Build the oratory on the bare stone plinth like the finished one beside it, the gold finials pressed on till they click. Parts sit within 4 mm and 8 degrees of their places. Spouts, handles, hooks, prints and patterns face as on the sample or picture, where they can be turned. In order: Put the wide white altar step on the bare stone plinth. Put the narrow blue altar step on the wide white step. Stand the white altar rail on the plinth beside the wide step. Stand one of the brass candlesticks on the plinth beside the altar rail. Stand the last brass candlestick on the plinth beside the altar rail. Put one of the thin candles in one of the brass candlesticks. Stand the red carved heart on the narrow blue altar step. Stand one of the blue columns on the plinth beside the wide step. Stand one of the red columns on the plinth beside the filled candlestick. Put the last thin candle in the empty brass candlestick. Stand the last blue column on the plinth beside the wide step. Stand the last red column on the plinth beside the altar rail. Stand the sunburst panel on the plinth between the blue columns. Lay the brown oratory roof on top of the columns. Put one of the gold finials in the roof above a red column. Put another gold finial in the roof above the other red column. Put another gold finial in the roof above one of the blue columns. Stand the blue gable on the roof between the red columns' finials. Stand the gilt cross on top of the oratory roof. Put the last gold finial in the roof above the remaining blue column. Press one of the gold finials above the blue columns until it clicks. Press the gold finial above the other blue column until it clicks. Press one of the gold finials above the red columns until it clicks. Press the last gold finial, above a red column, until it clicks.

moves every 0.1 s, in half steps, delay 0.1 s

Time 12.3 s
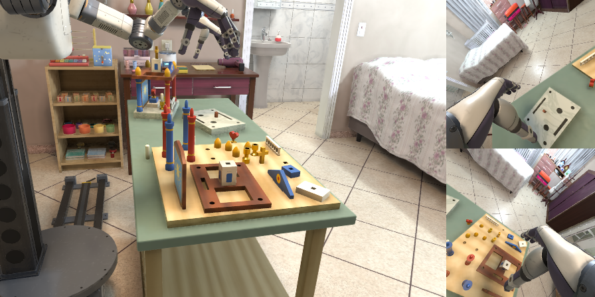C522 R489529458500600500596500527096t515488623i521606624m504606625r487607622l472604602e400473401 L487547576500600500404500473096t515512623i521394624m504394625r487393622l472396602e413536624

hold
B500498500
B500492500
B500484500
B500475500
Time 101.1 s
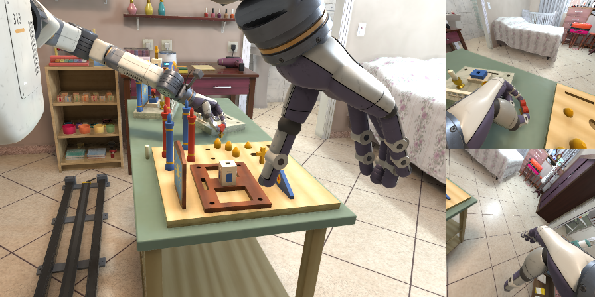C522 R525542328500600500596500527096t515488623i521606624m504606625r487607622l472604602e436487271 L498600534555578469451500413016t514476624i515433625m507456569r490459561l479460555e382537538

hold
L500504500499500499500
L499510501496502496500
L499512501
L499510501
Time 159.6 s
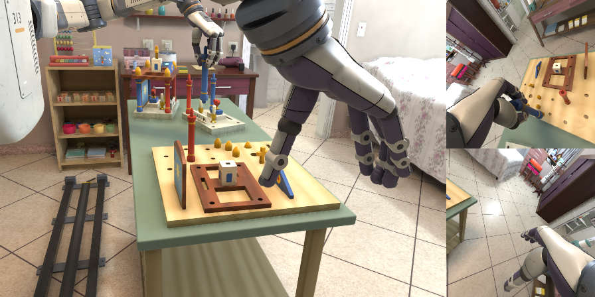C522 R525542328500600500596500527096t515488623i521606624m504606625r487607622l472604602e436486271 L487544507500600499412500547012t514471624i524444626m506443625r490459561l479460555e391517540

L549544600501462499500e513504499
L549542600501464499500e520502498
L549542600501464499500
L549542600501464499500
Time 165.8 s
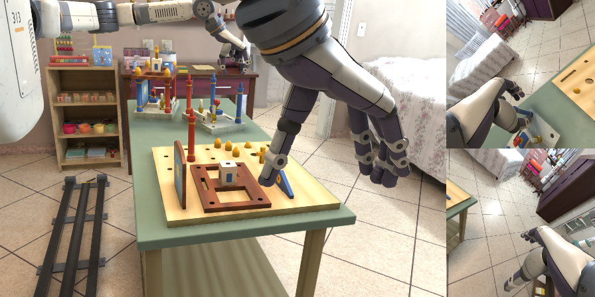C522 R525542328500600500596500527096t515488623i521606624m504606625r487607622l472604602e436486271 L506555545500600501401500486044t515483624i524424625m506423625r490460566l479461560e400518539

L455510393499518501500
L455508396499518501500
L457508395499518501500
L457508395499518501500
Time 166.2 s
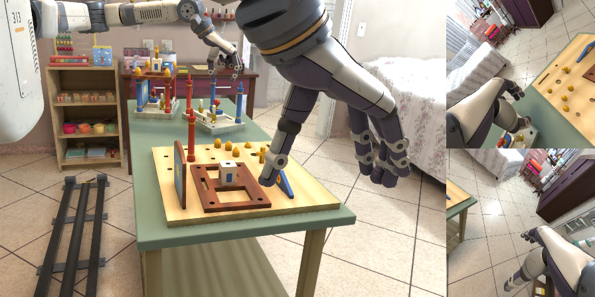C522 R525542328500600500596500527096t515488623i521606624m504606625r487607622l472604602e436486271 L496557521500600501400500500044t515483624i524424625m506423625r490460566l479461560e392518540

L455508393499518501500
L455506396499518499500
L457508395500518500500e499496501
L457512397499518501500
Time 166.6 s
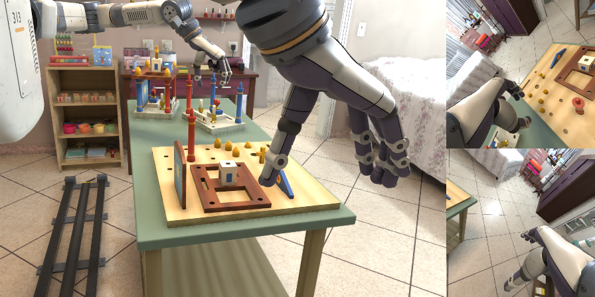C522 R525542328500600500596500527096t515488623i521606624m504606625r487607622l472604602e436486271 L487558500501600501401501512044t515483624i524424625m506423625r490460566l479461560e390519540

L461516405499516501500
L466522419499514501500
L474526439500512500500
L485530464
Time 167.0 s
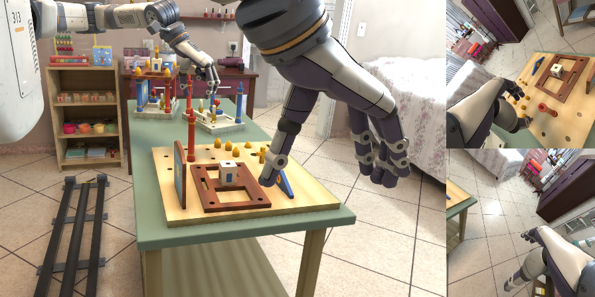C522 R525542328500600500596500527096t515488623i521606624m504606625r487607622l472604602e436486271 L480561483500600501402500522044t515483624i524424625m506423625r490460566l479461560e392519540

L495526486
L499514496
hold
L500500500
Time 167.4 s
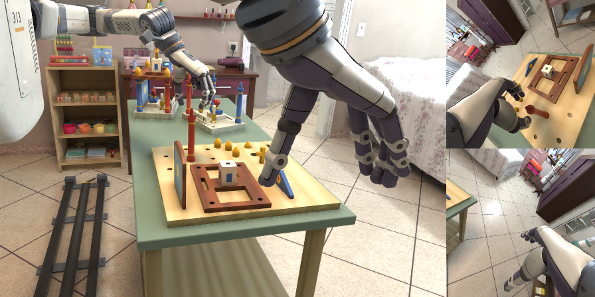C522 R525542328500600500596500527096t515488623i521606624m504606625r487607622l472604602e436486271 L478566478500600501403500525044t515483624i524424625m506423625r490460566l479461560e393521540

hold
L501502501t500495500i500504500m500505500
L501516501499500501500
L501530501t500495500i500504500m500505500
L500546500t500496500i500504500m500505500
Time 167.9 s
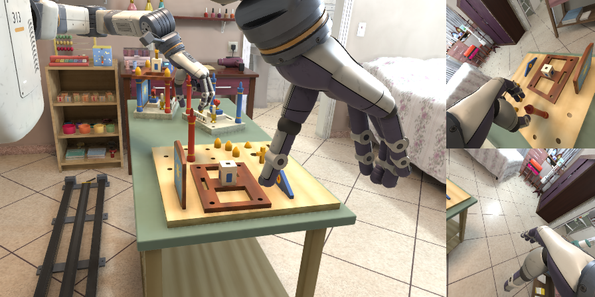C522 R525542328500600500596500527096t515488623i521606624m504606625r487607622l472604602e436486271 L478568479500600500403500525036t515479624i524427625m506428625r490460566l479461560e393521540

L500554500t500496500i500504500m500505500
L500554500t500496500i500504500m500505500
L500544500t500496500i500504500m500505500
L500530500t500496500i500504500m500505500
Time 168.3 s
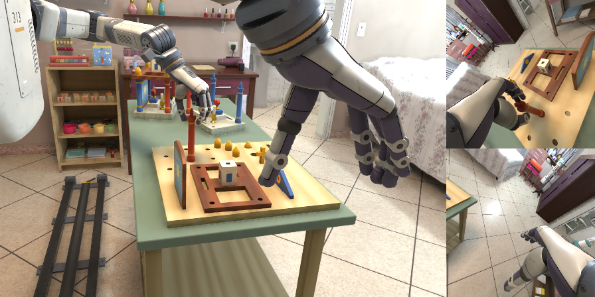C522 R525542328500600500596500527096t515488623i521606624m504606625r487607622l472604602e436486271 L478579479499600500403499525026t515474624i524432625m506434625r490460566l479461560e393525540

L500518500t500496500i500504500m500505500
Lt500496500i500504500m500505500
Lt500496500i500504500m500505500
Lt500496500i500504500m500505500
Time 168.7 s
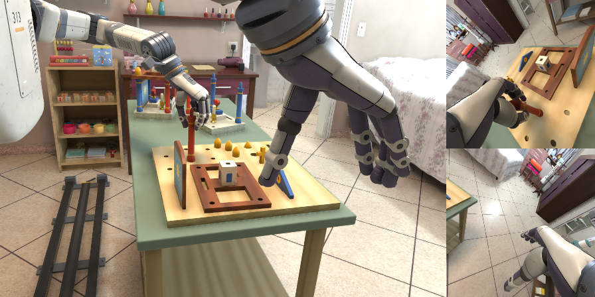C522 R525542328500600500596500527096t515488623i521606624m504606625r487607622l472604602e436486271 L478581479499600500403499525017t515470624i524437625m506440625r490460566l479461560e393526539

Lt500495500i500504500m500505500
Lt499500499i500504500m500500499
Lt499501499i500505500
L500496503t500497499i499500500m500503499
